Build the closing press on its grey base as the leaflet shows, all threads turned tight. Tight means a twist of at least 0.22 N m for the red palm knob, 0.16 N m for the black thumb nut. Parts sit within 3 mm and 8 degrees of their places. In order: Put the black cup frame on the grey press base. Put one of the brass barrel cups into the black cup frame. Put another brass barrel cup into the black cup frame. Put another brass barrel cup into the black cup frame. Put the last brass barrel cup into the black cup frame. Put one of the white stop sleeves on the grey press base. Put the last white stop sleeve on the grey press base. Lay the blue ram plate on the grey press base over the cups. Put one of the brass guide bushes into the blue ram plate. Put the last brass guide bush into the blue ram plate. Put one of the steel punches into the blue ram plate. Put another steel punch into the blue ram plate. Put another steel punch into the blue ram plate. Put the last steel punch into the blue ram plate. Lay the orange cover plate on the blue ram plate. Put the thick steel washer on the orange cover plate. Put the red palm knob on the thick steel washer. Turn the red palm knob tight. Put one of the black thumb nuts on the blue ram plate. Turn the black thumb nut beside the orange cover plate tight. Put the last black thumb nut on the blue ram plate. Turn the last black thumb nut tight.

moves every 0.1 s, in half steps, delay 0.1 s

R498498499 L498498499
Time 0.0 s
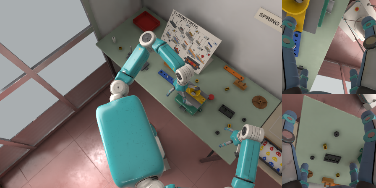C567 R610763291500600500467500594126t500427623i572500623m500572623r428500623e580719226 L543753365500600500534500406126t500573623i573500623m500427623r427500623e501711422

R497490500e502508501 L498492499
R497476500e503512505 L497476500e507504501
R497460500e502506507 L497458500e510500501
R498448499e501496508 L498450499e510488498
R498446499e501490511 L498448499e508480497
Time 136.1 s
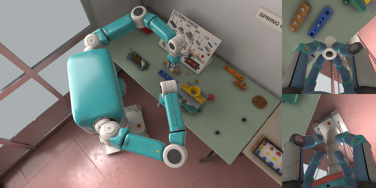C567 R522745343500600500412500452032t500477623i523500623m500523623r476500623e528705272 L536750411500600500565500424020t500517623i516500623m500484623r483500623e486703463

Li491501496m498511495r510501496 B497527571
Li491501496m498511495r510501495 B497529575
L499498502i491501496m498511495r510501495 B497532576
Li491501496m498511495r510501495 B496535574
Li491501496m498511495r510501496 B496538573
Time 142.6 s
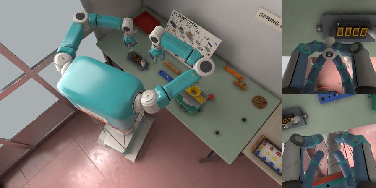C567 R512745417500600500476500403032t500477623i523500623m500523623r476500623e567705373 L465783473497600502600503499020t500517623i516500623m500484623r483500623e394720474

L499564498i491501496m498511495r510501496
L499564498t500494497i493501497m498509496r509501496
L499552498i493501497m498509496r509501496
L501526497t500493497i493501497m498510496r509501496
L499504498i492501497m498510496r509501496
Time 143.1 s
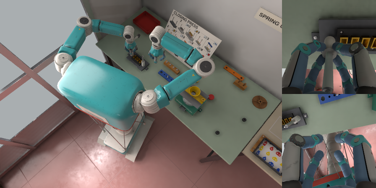C567 R512745417500600500476500403032t500477623i523500623m500523623r476500623e567705373 L465798473497600502600503499020t500517623i516500623m500484623r483500623e395727473

Lm498510496r509501496
Li492501496m498511495r510501496
L499498498t500496498i495500498m499506497r506500498
Lt500499500i499500500m500501500r501500500
Lt500501500i501500500m500499500r499500500
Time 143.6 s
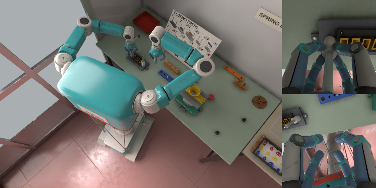C567 R512745417500600500476500403032t500477623i523500623m500523623r476500623e567705373 L465798473498600503600502499020t500517623i516500623m500484623r482500623e396728473

L499496498t500502500i503500500m500497500r498500500
Lt500504499i504500499m500496499r497500499
Lt500506500i507500500m500493500r494500500
Lt500505500i506500500m500494500r495500500
hold
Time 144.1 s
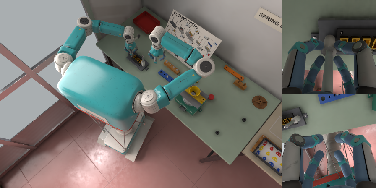C567 R512745417500600500476500403032t500477623i523500623m500523623r476500623e567705373 L465798473498600503600502499031t500523623i522500623m500478623r478500623e395728473

hold
hold
L499488498
L501462497
L501450497
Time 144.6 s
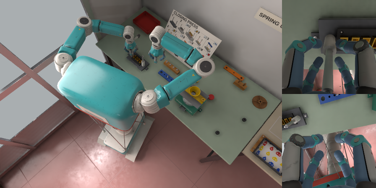C567 R512745417500600500476500403032t500477623i523500623m500523623r476500623e567705373 L465797473498600503600502499036t500525623i525500623m500475623r476500623e395728473

L501466497
hold
hold
hold
hold
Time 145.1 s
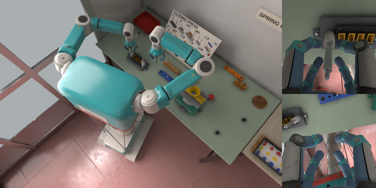C567 R512745417500600500476500403032t500477623i523500623m500523623r476500623e567705373 L465791473498600503600502499036t500525623i525500623m500475623r476500623e395724474

R515538499500494500500t500497501i503500500m500503500r498500500 L499458498
R532580503500490500500t500489501i511500500m500511500r489500500 L497420499
R539598504500488500500t500483500i517500500m500517500r483500500 L490406493
R538596506500488500500m500515500 L480414485
R536594507502488499500 L460424477497500499500
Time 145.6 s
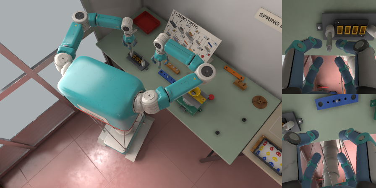C567 R519762418500600500483500401056t500465623i534500624m500534624r465500623e570714370 L464776472498600503600502499036t500525623i525500623m500475623r476500623e393717474

R538594506502488499500t500497500 L447430467
R537596505500488500500 L441434464
R537596505500488500500e506540480 L438436463
R537594505502486499500 L438436463497500499500
R536592505502488499500 L438434463
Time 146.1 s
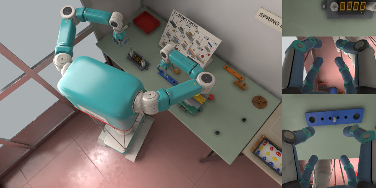C567 R529788420500600500495500400068t500459623i540500624m500541623r459500623e573727363 L450758463499600502600501499036t500525623i525500623m500475623r476500623e380707475

R524592504500492500500 L438434463497500499500e444460489
R512582501500496500500 L445440466e448460487
R504550500502498499500 L466462479
L487486491
hold
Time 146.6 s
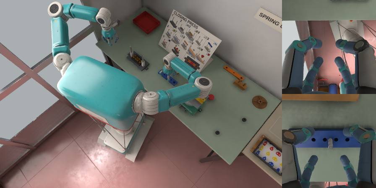C567 R534808420500600500501500400068t500459623i540500624m500541623r459500623e572737362 L437745456500600500600500499036t500525623i525500623m500475623r476500623e367697472

R499496498
hold
hold
hold
L501498497
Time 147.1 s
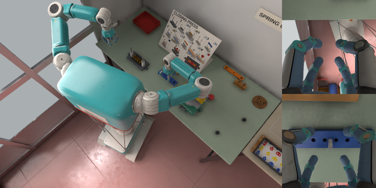C567 R534808420500600500500500400068t500459623i540500624m500541623r459500623e572737361 L437745456500600500600500499036t500525623i525500623m500475623r476500623e367697472

L501498497
hold
hold
R500510496
R503522492
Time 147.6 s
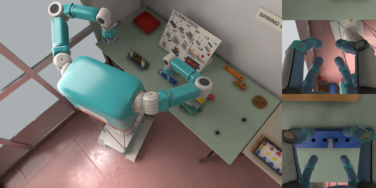C567 R534808420500600500500500400068t500459623i540500624m500541623r459500623e572737361 L437745456500600500600500499036t500525623i525500623m500475623r476500623e367698473

R501528493
R501524497
R499514498
hold
hold
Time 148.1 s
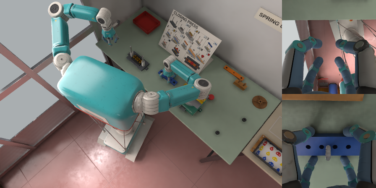C567 R534814419500600500500500400068t500459623i540500624m500541623r459500623e572741361 L437745456500600500600500499036t500525623i525500623m500475623r476500623e367698473

hold
R500498500
R499500503t500504500i495500500m500496500r504500500
Rt500505500m500495500r505500500
Rt500505500i495500500m500495500r505500500
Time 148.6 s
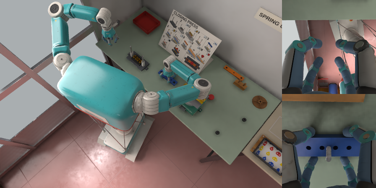C567 R534815420500600500500500400065t500461623i538500624m500539623r461500623e572741361 L437745456500600500600500499036t500525623i525500623m500475623r476500623e367698473

Rt500505500i498500500m500495500r505500500
Rt500501500i500500499m500494500r502500500
Rt500502499i495500499m500496499r503500499
Rt500506499i489500498m500492498r509500498
R499498498t500510497i484500496m500487496r514500496
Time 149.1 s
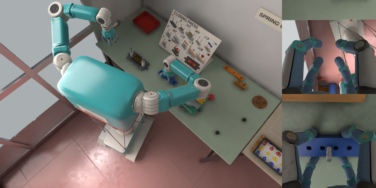C567 R534815420500600500500500400058t500464623i536500623m500535623r464500623e571741361 L437745456500600500600500499036t500525623i525500623m500475623r476500623e367698473

R499496498t500510497m500487496
R499488498
R499476498t500509498r513500497
R500456500
R499444498
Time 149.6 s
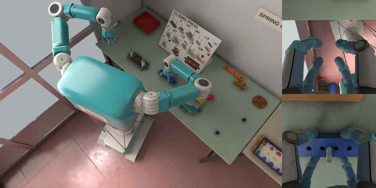C567 R534812420500600500501500400055t500466623i534500623m500534623r465500623e572740361 L437745456500600500600500499036t500525623i525500623m500475623r476500623e367698473

R499458498
hold
hold
hold
R477460513 L512492534
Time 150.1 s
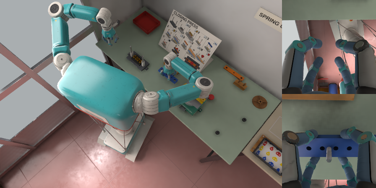C567 R534805420500600500500500400055t500466623i534500623m500534623r466500623e573736361 L437745456500600500600500499036t500525623i525500623m500475623r476500623e367698473

R457424527 L527488571
R446408536 L531488589
R446412536 L531488589
R443418538 L531486585
R439428540500502500500 L531484585
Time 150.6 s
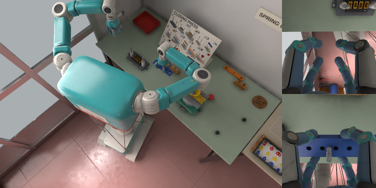C567 R523787428500600500500500400055t500466623i534500623m500534623r466500623e569730371 L444743475499600499600501499036t500525623i525500623m500475623r476500623e372699473

R431438546 L530486588
R425450548 L529486581
R421460553 L518490549
R417466554 L505494515
R414470556503502501500
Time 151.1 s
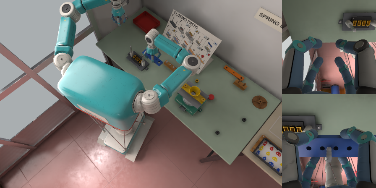C567 R503774441500600500499500400055t500466623i534500623m500534623r466500623e557724389 L451740494499600499600501498036t500525623i525500623m500475623r476500623e383700474

R414472556
R414472558
R417476554
R432494543
R453518531
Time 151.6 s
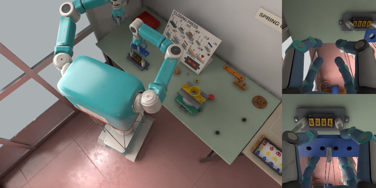C567 R481768457500600501499501400055t500466623i534500623m500534623r466500623e535720405 L451740494500600500600500499036t500525623i525500623m500475623r476500623e383700474

R477540517
R494548505e494524501
R499532498e500512500
hold
hold
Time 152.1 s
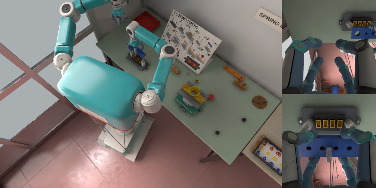C567 R476777460500600501499501400055t500466623i534500623m500534623r466500623e527724408 L451740494500600500600500499036t500525623i525500623m500475623r476500623e382700474

hold
R500526500500502500500i486499497m501488497r513499497
R500558500i486499497m501488497r513499497
R500572500i486499497m501488497r513499497
R497568499i486499496m501488497r513499497
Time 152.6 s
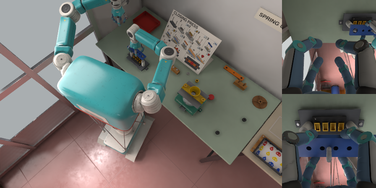C567 R477786460500600501498501400055t500466623i534500623m500534623r466500623e527728408 L451740494500600500600500499036t500525623i525500623m500475623r476500623e382700474

R499554498i486499496m501488497r513499497
R499536498i486499496m501488497r513499497
R499516498i486498496m501488497r513498497
Ri486498496m501488497r513498497
R499496498i486498496m501488497r513498497
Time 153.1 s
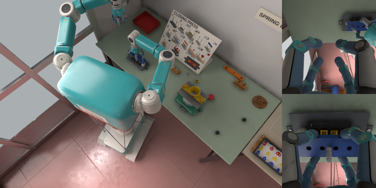C567 R476797460500600501498501400055t500466623i534500623m500534623r466500623e526735407 L451740494500600500600500499036t500525623i525500623m500475623r476500623e382700474

R499496498i486498496m501488497r513498497
Ri486498496m501488497r513498497
R499500498499500498500i486498496m501488497r513498497
R499504498i486498496m501488497r513498497
Ri486498496m501488497r513498497
R499498498i486498496m501488497r513498497
Ri486498496m501488497r513498497
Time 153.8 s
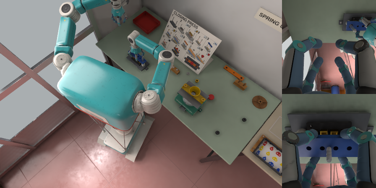C567 R476798460501600501498501400055t500466623i534500623m500534623r466500623e525736407 L451740494500600500600500499036t500525623i525500623m500475623r476500623e382700474

Ri486498496m501488497r513498497
Ri486498496m501488497r513498497
R499496498500498500500i486498496m501488497r513498497
Ri486498496m501488497r513498497
Ri486498496m501488497r513498497
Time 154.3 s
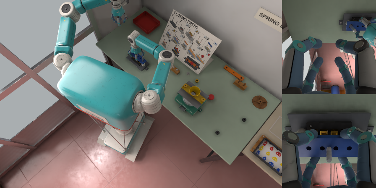C567 R476798460501600501498501400055t500466623i534500623m500534623r466500623e525736407 L451740494500600500600500499036t500525623i525500623m500475623r476500623e382700474

Ri486498496m501488497r513498497
Ri486498496m501488497r513498497
Ri486498496m501488497r513498497
R500498500t500507498i490498497m501491498r510498498
Rt500502499i496499499m500497499r503499499
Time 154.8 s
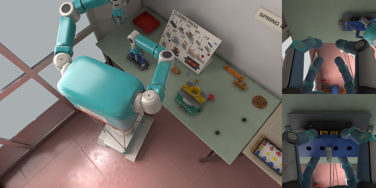C567 R476798460501600501499501400055t500466623i534500623m500534623r466500623e525736407 L451740494500600500600500499036t500525623i525500623m500475623r476500623e382700474

R499498498t500499500i501500500m500501500r499500500
Rt500498500i502500500m500502500r498500500
Rt500497500i503500500m500503500r497500500
hold
R499494498
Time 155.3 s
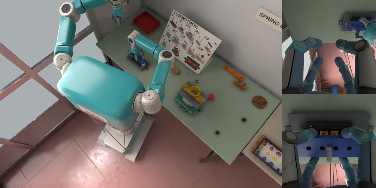C567 R476798460501600501499501400060t500463623i537500623m500537623r463500623e525736407 L451740494500600500600500499036t500525623i525500623m500475623r476500623e382700474

R499470498
R499448498i501500500
R499460498
hold
hold
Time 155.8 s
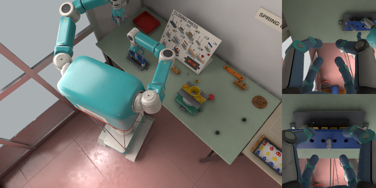C567 R476791460501600501499501400063t500462623i539500623m500538623r462500623e526732408 L451740494500600500600500499036t500525623i525500623m500475623r476500623e382700474

hold
R498450496
R500406496t500504500i496500500m500496500r504500500
R514396491500504500500t500512500i488500500m500488500r512500500
R534412482500508500500i488500500e537450489
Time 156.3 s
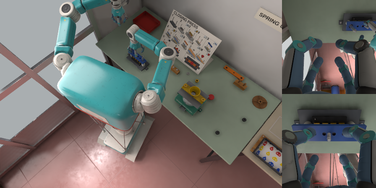C567 R476782460501600501499501400062t500462623i538500623m500538623r462500623e527727408 L451740494500600500600500499036t500525623i525500623m500475623r476500623e382700474

R563446470500514500500t500502500i496500500m500497500r503500500
R587478459500516500500t500505499i491500498m500491498r509500498
R598496454498518501500t500501500i498500500m500499500r501500500
R600498453500518500500t500505499i493500498m500494499r506500499
R597498452500518500500t500501501i500500501m500500501r500500501
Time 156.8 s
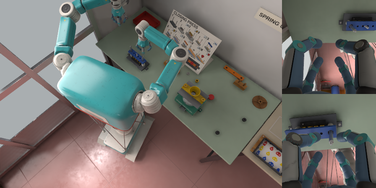C567 R494770452500600501486501401039t500473623i526500622m500526622r474500622e544721400 L451740494500600500600500499036t500525623i525500623m500475623r476500623e382700474

R597498452500518500500t500502499i497500499m500497499r503500499
R600498453498518501500t500499501i502500501m500501501r499500501
R598498454500518500500e561492427
R598496454500516500500t500499501
R597496452500516500500
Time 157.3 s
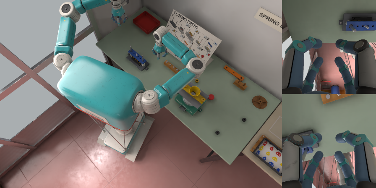C567 R521770440500600501470501405038t500474623i525500623m500525623r475500623e563722381 L451740494500600500600500499036t500525623i525500623m500475623r476500623e382700474

R598496454500518500500
R598498454499518498500
R598498454497518499500
R595500453498518501500
R594506456500518500500
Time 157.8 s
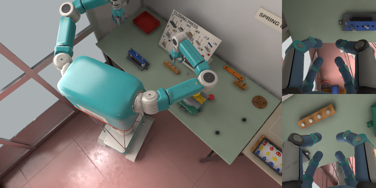C567 R548770428500600500455500411038t500474623i526500623m500526623r474500623e575720361 L451740494500600500600500499036t500525623i525500623m500475623r476500623e382700474

R591516458500518500500
R582530462500518500500e510498447
R574544465500518500500
R569560468500518500500
R563572469500516500500
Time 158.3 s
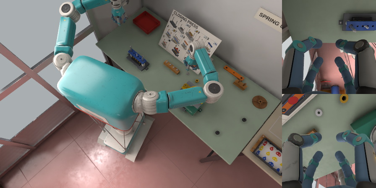C567 R571777417500600500440500420038t500474623i526500623m500526623r474500623e578719345 L451740494500600500600500499036t500525623i525500623m500475623r476500623e382700474

R558580473502516499500
R553584475501516497500
R535586481500512500500
R520580491500508500500
R509550496
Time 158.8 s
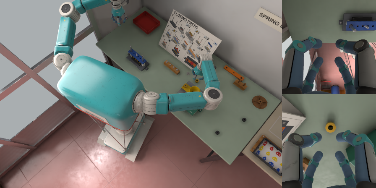C567 R586799410500600500429500429038t500474623i526500623m500526623r474500623e578728340 L451740493500600500600500499036t500525623i525500623m500475623r476500623e382700474

R501516497
hold
hold
hold
hold
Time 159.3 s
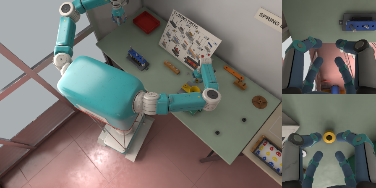C567 R587806409500600500428500430038t500474623i526500623m500526623r474500623e578731341 L451740494500600500600500499036t500525623i525500623m500475623r476500623e382700474

hold
R500494500
hold
hold
hold
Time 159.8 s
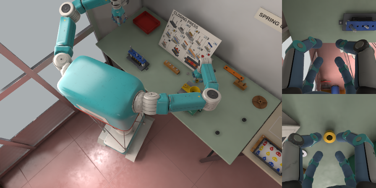C567 R587806410500600500428500430038t500474623i526500623m500526623r474500623e578731341 L451740494500600500600500499036t500525623i525500623m500475623r476500623e382700474

R503512496
R505524497
R505530496
R501526497
R499514498
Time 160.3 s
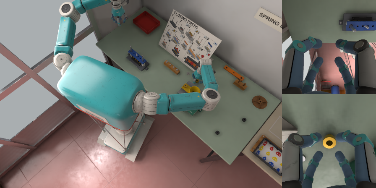C567 R588810409500600500428500430038t500474623i526500623m500526623r474500623e578734341 L451740494500600500600500499036t500525623i525500623m500475623r476500623e382700474

hold
hold
R499500498
R499502498t500505500i496500500m500496500r504500500
Rt500506500i495500500m500495500r505500500
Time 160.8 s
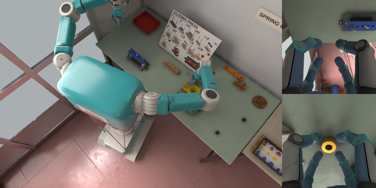C567 R588813409500600500428500430038t500474623i526500623m500526623r474500623e577735342 L451740494500600500600500499036t500525623i525500623m500475623r476500623e382700474

Rt500506500i495500500m500495500r505500500
Rt500506500i495500500m500495500r505500500
Rt500506500i495500500m500495500r505500500
Rt500506500i495500500m500495500r505500500
Rt500502500i495500500r506500500
